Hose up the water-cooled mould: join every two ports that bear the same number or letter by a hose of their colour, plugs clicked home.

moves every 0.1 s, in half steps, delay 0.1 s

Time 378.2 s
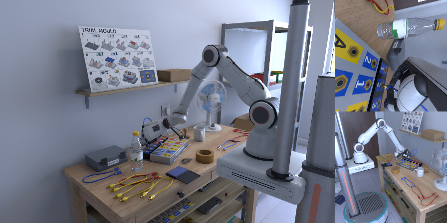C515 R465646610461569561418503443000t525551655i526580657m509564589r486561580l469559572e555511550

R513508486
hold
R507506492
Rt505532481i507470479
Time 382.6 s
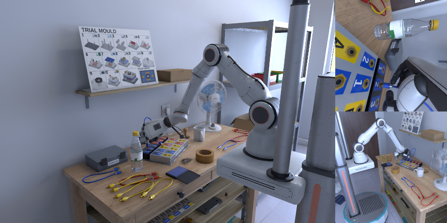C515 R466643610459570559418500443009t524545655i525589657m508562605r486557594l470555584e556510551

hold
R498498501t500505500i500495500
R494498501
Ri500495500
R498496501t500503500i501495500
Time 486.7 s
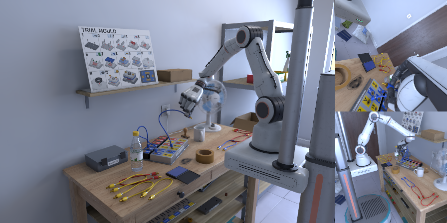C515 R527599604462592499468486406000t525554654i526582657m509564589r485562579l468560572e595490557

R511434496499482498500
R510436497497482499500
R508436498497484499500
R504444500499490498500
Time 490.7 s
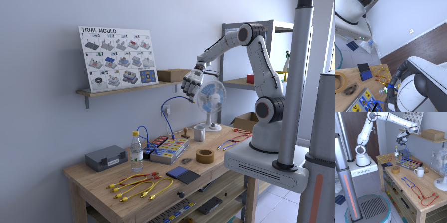C515 R530577603464593492484486402000t525554654i526582656m509564589r485562579l468560572e596487553

hold
hold
hold
hold
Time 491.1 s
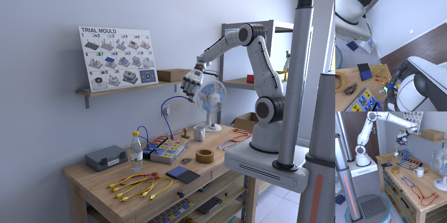C515 R530577603464593492484486402000t525554654i526582656m509564589r485562579l468560572e596487553

hold
hold
hold
hold
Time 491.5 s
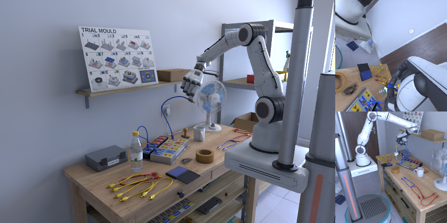C515 R530577603464593492484486402000t525554654i526582656m509564589r485562579l468560572e596487553

hold
hold
hold
hold
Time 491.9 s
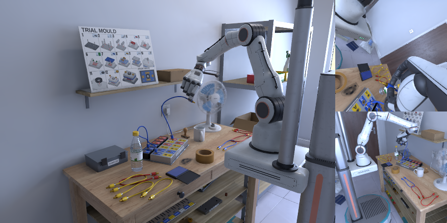C515 R530577603464593492484486402000t525554654i526582656m509564589r485562579l468560572e596487553

hold
hold
hold
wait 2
R493470488501494506500
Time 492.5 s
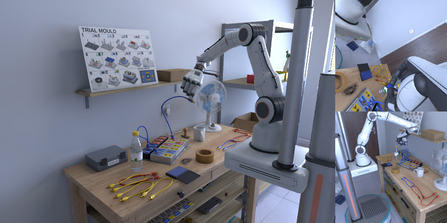C515 R530577603464593492484486402000t525554654i526582656m509564589r485562579l468560572e596487553

R482444476501486513500
R474446464502480520500
R468468458499478523500
R464486456498476526500
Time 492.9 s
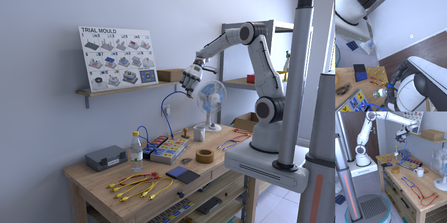C515 R526569599457590490494486401000t525554654i526582656m509564589r485562579l468560572e597486550

R464496456498474526500
R464500456500474525500
R465500458500476525500
R465500458499476523500
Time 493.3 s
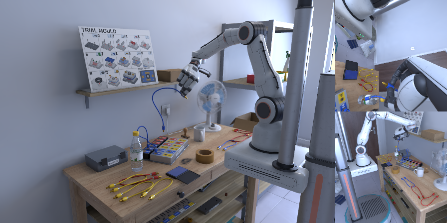C515 R517567589443580480516487402000t525554654i526582656m509564589r485562579l468560572e595486549

R465508458499474523500
R467534461499476523500
R472560465498480522500
R479574475500486516500
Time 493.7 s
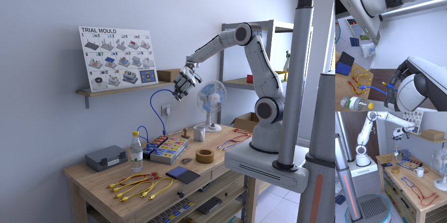C515 R509569579435569469536492407000t525554654i526582656m509564589r485562579l468560572e591487550

R490576485500492509500
R498564492500496504500
R503554496
R502540499
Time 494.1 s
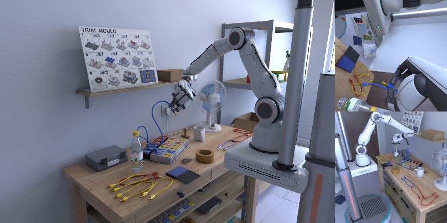C515 R505585575432563463544494410000t525554654i526582656m509564589r485562579l468560572e585492555

R502532499
R502516499
hold
hold
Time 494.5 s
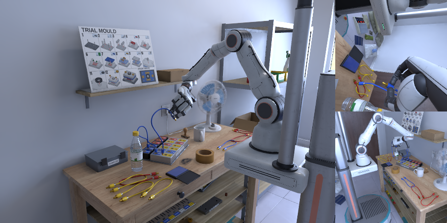C515 R505593575432563463544494410000t525554654i526582656m509564589r485562579l468560572e583494558

Rt506525485i505475484m500501499
Rt505521488i504479487m500501497r500501498l500501498
Rt504518491i503483490m500501496r500501497
Rt502513493i502487493m500501498r500501498
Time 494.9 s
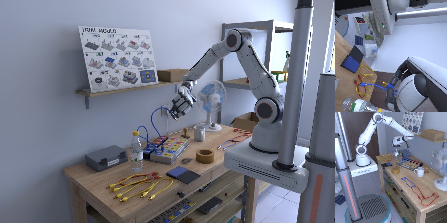C515 R505593575432563463543494410000t527554654i526582656m509565588r486562578l468560571e583494558

Ri502488494m500500501r499500500l501499501
hold
Rm500499502r500499502l501499502
hold
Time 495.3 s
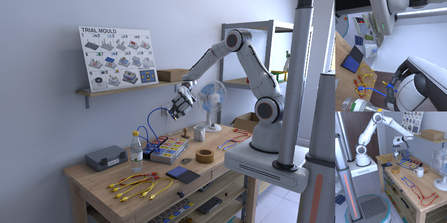C515 R505592575432563463543494410000t527553654i526582656m509565587r485562577l468560571e583494558

hold
hold
hold
hold
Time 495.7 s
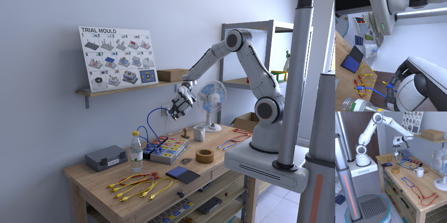C515 R505592575432563463543494410000t527553654i526582656m509564588r486561579l468560572e583494558

hold
hold
hold
hold
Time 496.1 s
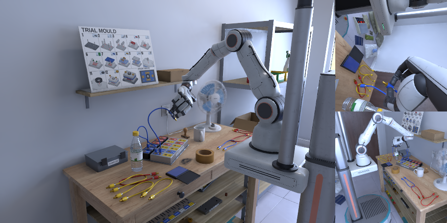C515 R505592575432563463543494410000t527553654i526582656m509564588r486561579l468560572e583494558

hold
hold
hold
hold
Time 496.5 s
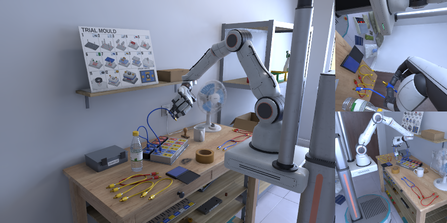C515 R505592575432563463543494410000t527553654i526582656m509564588r486561579l468560572e583494558

hold
hold
hold
hold
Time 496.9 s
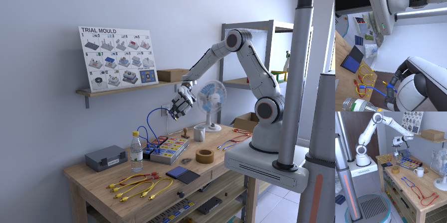C515 R505592575432563463543494410000t527553654i526582656m509564588r486561579l468560572e583494558

hold
hold
hold
hold
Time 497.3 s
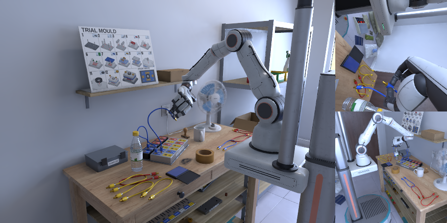C515 R505592575432563463543494410000t527553654i526582656m509564588r486561579l468560572e583494558

Rt500513493m500500501
hold
hold
hold
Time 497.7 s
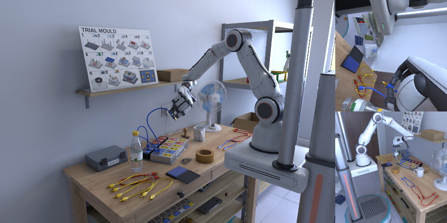C515 R505592575432563463543494410000t526553654i526582656m509564589r486561579l468560572e583494558

hold
hold
hold
hold
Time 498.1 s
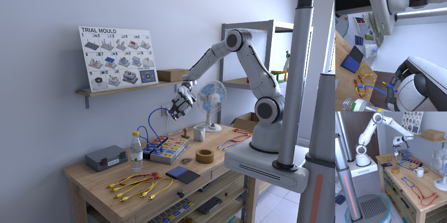C515 R505592575432563463543494410000t526553654i526582656m509564589r486561579l468560572e583494558

hold
hold
hold
hold
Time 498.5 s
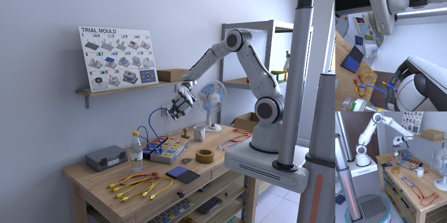C515 R505592575432563463543494410000t526553654i526582656m509564589r486561579l468560572e583494558

hold
hold
hold
hold
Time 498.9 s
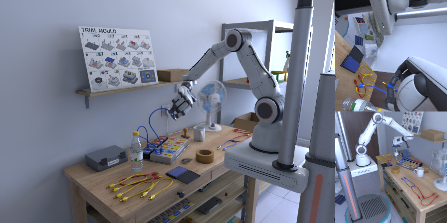C515 R505592575432563463543494410000t526553654i526582656m509564589r486561579l468560572e583494558

hold
hold
hold
hold
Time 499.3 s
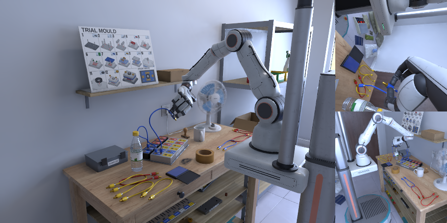C515 R505592575432563463543494410000t525553654i526582656m509564589r486561579l468560572e583494558

R506516499
R509536500
R514554497
R519566497t502517491i503484491
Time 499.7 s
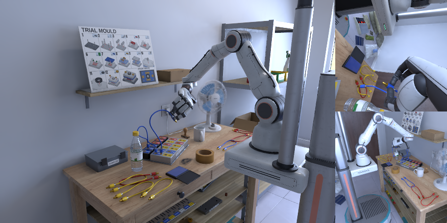C515 R505596575432563463544494410000t525553654i526582656m509564589r486561579l468560572e582495559

R517572498t502520489i504482489
R506572503t503522487i505479487
R485566515t503525485i504476485
R465556528t505528483i505473482
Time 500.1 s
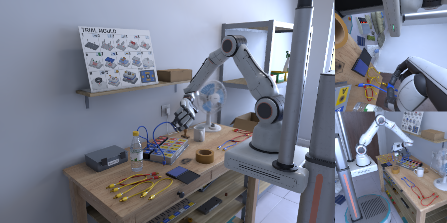C515 R508612575432562462544494410000t525554654i527582657m509564589r486561579l468560572e579501565

R451542536t505529482i506472481
R445534542
R445530542
R444530543
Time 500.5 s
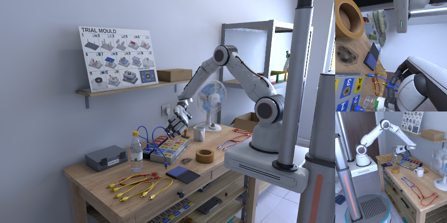C515 R498623582432563462544493411000t525554654i526582657m509564589r486561579l468560572e571513573

R442530543
R445532542
R451538536
R459542529
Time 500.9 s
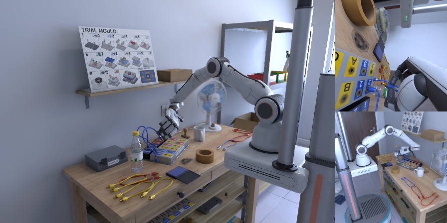C515 R486631592433563462544493411000t525554654i526582656m509564589r486561579l468560572e564528579

R472540520
R483536511
R492528507
R497522504
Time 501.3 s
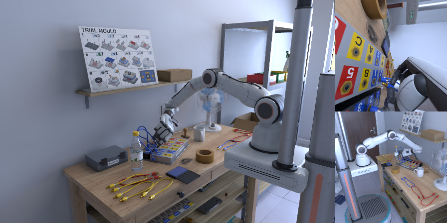C515 R479640597432563462544493411000t525554654i526582656m509564589r486561579l468560572e560541582

R499512503t505527483i505474482
R500502500t504524487i504477486m500500498r500501498l500500499
Rt504520489i504481488m500501497r500501497l500501498
Rt503515492i502485491r499502497
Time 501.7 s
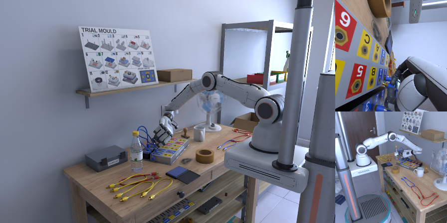C515 R478644597432563463544494410000t525554654i526582656m509564588r486561579l468560572e559544583

Rt503513493i503487493r499501500l501500500
Rm500499501r500500501
hold
Rm500499502r500499501l501499501
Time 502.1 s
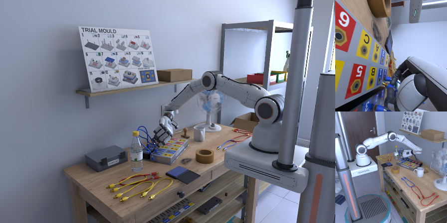C515 R478643597432563463543494410000t525553654i526582657m509565586r485562577l468560570e559544583

hold
hold
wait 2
R506500499499500503500
R512502500498500505500
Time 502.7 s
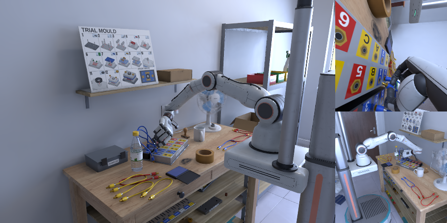C515 R478643597432563463543494410000t525553654i527582657m509564588r486561579l468559571e559544583

R512502500498500508500
R509500500498498508500
R507504501
R505508502
